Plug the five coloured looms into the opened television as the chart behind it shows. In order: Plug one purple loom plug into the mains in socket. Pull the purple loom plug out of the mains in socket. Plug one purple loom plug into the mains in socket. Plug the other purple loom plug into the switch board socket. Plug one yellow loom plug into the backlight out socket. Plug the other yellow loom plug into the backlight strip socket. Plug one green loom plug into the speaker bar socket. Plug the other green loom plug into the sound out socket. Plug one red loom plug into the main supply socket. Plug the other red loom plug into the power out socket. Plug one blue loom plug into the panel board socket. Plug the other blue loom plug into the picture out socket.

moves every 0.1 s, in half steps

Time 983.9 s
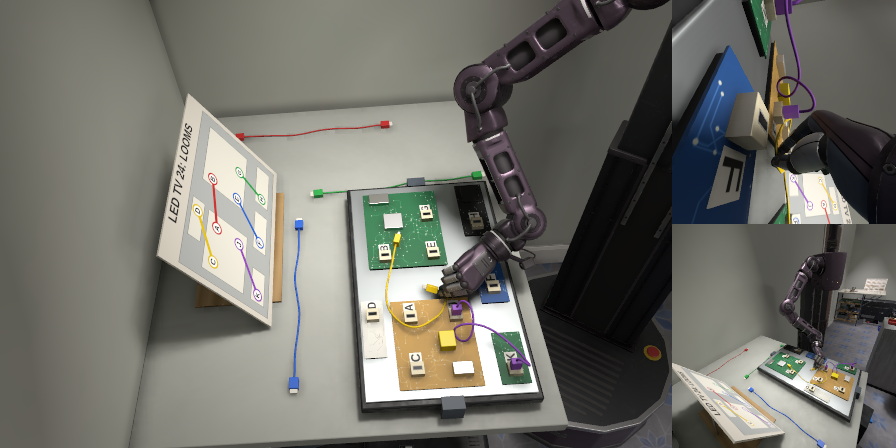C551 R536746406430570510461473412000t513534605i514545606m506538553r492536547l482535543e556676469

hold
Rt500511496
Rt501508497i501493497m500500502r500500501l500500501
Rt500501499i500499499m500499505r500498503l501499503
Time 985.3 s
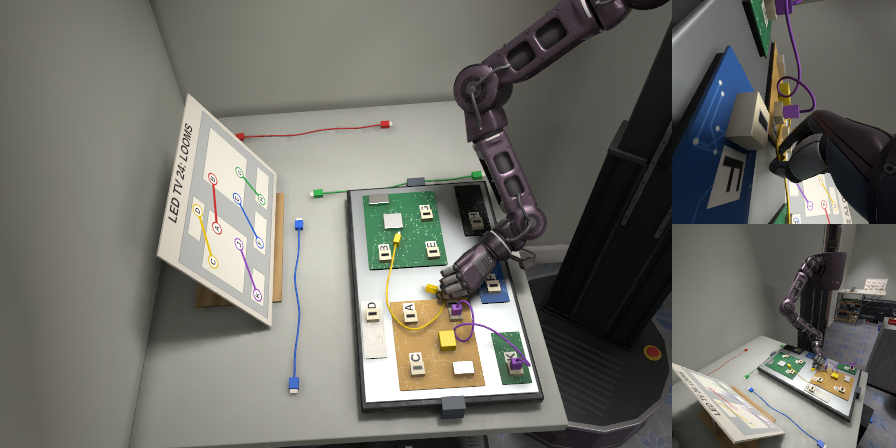C551 R536747406430571510461474412004t513527605i513552605m506537563r492534555l482533549e556675469

R501498498512498487500l501500501
R499496498518498480500
R499496496519498479500
R499498496516498482500
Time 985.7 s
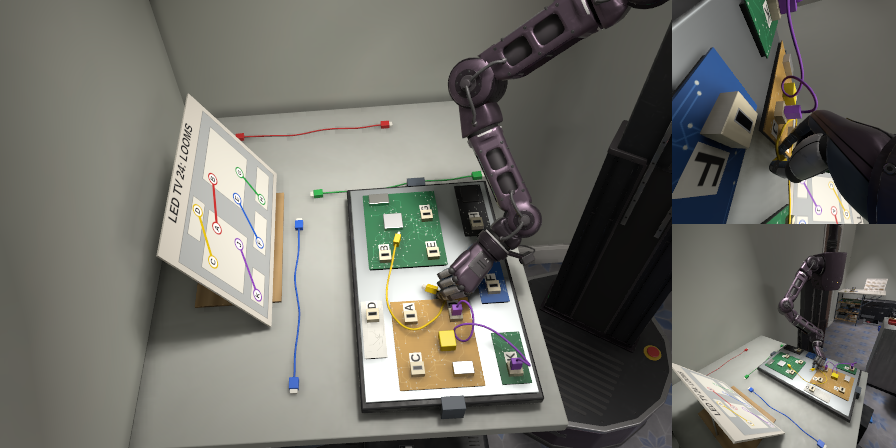C551 R536746406438577517460488409004t513527605i513552605m506537563r492534555l482533550e553672469

R501500496510498486500
hold
R502502501
hold
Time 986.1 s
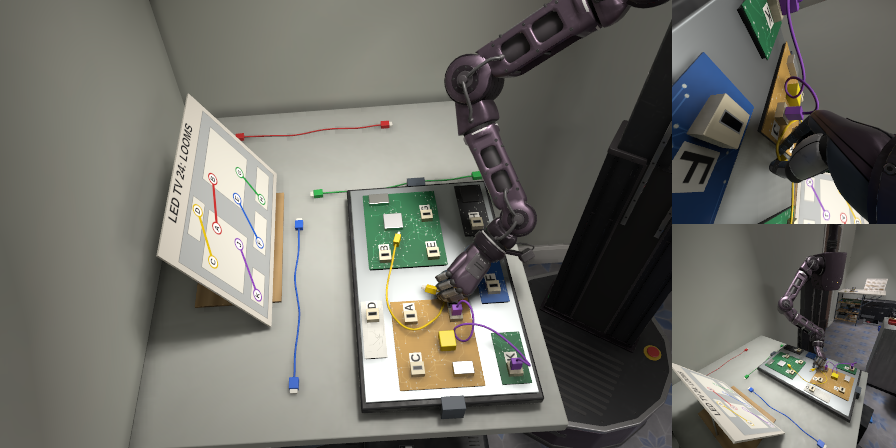C551 R536746406443579520460494409004t513527605i513551605m506537563r492534555l482533550e552671469

hold
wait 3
R504500501502500499500
R504504501507500498500i500501501
R500504500509500497500
